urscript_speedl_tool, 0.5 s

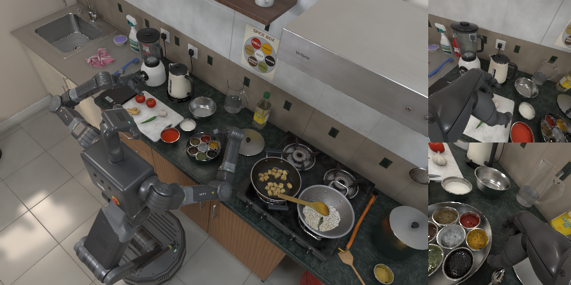R 118 1409 1069, -22 97 0, -2 0 100, 41, tips 15 8 125, 15 85 126, 6 43 74, -10 41 66, -21 39 59. L -319 1153 1204, 71 71 -7, -9 0 -100, 41, tips 15 -8 124, 15 -85 126, 6 -44 74, -10 -40 66, -22 -39 60. Base. Camera 1499, 4 80 60, 100 -5 0

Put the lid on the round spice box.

speedl(in_tool([-0.064, -0.006, -0.015, -0.19, 0.22, 0.62]), a=5) # right
rq_move(144) # right
set_thumb([0.000, 0.000, 0.000]) # right
set_index([0.000, 0.000, 0.000]) # right
set_middle([0.000, 0.000, 0.000]) # right
set_ring([0.000, 0.000, 0.000]) # right
set_little([0.000, 0.000, 0.002]) # right
speedl(in_tool([0.000, 0.000, 0.000, 0.00, 0.00, 0.00]), a=5) # left
rq_move(146) # left
set_thumb([0.000, 0.000, 0.000]) # left
set_index([0.000, 0.000, 0.000]) # left
set_middle([0.000, 0.000, 0.000]) # left
set_ring([0.000, 0.000, 0.000]) # left
set_little([0.000, 0.000, 0.000]) # left
set_base([0.000, 0.000, 0.000])
